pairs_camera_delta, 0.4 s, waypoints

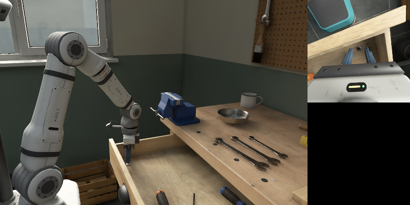R -116 245 1018, -8 96 28, -11 -29 95, 37. Camera 574, 0 -96 -30

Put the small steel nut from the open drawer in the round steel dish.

position x=+1 y=+24 z=+6 rotation rx=+0.0 ry=+0.5 rz=+0.1
